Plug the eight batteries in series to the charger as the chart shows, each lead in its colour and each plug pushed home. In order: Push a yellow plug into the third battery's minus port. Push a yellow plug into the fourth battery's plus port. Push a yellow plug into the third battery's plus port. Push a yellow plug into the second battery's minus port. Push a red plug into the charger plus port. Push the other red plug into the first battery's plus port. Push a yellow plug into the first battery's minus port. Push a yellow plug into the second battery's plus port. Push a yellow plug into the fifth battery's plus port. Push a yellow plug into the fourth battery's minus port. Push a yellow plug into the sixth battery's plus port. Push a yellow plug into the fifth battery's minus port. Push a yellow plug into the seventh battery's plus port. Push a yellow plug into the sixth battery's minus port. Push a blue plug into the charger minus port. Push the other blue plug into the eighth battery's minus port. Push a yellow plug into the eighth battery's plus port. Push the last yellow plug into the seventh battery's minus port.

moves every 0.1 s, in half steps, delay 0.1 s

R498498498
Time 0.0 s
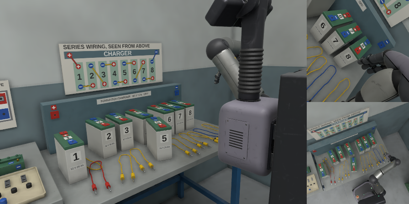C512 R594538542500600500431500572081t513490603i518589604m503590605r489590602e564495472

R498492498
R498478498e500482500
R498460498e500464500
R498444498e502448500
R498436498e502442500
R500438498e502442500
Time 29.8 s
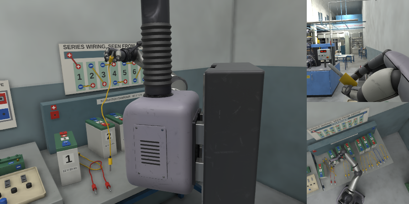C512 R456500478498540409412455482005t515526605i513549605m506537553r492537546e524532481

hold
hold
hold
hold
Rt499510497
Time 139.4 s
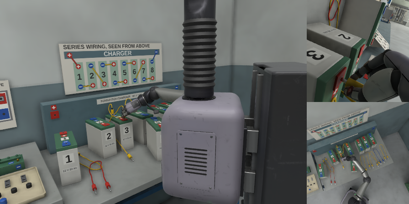C512 R459574523439560552436501424006t511526604i513550606m505538552r492536547e552546468

R496464501487500487500t501496500i500503500
R498446500489500485500t501496500i500506499m500499504r500499504
R498452498492500488500m500499503
R498468498495500493500m500499506r500499504
Ri499501500m500500505r500499504
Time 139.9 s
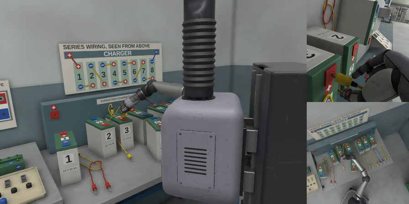C512 R459568523445569547435500424013t512521604i513557605m505537555r492535550e549541470

Rm500500505r500499504
Rm500500502
Ri500499500m500500502r500499502
Rt500503500i500497500m500500502
R500498498497500497500t500504500i500496500
R498498498493502494500i500496500
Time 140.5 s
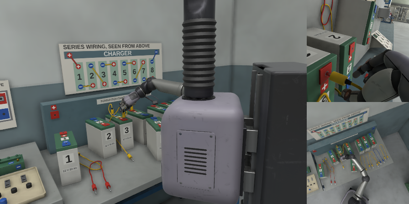C512 R459566523446570546435500424013t512521604i512558605m505536561r492534555e548539470

R498498498490502490500t500503500i500496500m500500501
R498498498490502490500t500503500i500496500
R498498500491500488500i500496500
R498500500491500488500t500503500i500495500
R498500500492500490500t500503500i500495500
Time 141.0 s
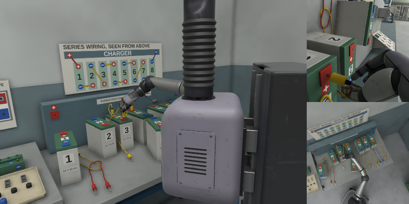C512 R459566523450576543435500424005t512526604i513552605m505536562r492534555e545536471

R498504498494500492500t500503500
R498508498t500503500i500498500
R500514498t500499500i500499500
R500518498t501504499i501494498m500500499r500500499
R500522498t501506498i501492497m500500497r500500498
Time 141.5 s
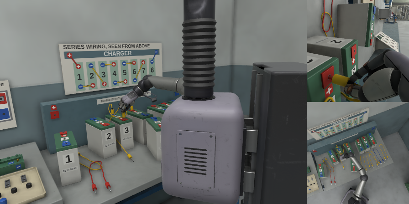C512 R459567523454579539435500424000t512529604i513548606m505536562r492534555e542533472

R500528498r500500497
R500532500i501494498m500500497
R502534502m500500497r500500498
R500534502t503507498r500501498
hold
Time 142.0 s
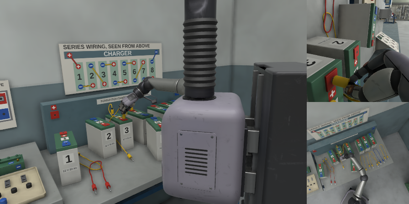C512 R459570523453579540435500424000t511529604i514546605m505537559r492534552e542534472

hold
hold
R502506500t503505499i501496499
R504492499t501502500i500499500
R512464491t500499500i500501500
